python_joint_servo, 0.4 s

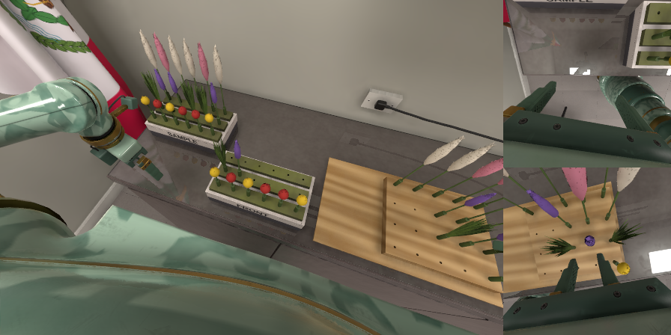R joints 78 98 -103 112 85 -49 34, 357 -511 164, 35 1 -94, 0 -100 -1, 36. L joints -35 76 24 139 99 -100 59, 276 373 203, 7 -2 -100, -24 -97 0, 110. Torso joints 387. Base. Camera 112 21 642, 48 16 -86, 31 -95 0
right.servo_j([1.367, 1.707, -1.803, 1.952, 1.489, -0.859, 0.594])
right.gripper.move(0.036)
left.servo_j([-0.616, 1.333, 0.412, 2.420, 1.731, -1.748, 1.028])
left.gripper.move(0.110)
torso.move(0.387)
base.move(0.000, 0.000, 0.000)

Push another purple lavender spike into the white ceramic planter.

right.servo_j([1.356, 1.590, -1.785, 1.801, 1.531, -0.848, 0.579])
left.servo_j([-0.617, 1.332, 0.414, 2.421, 1.732, -1.751, 1.030])
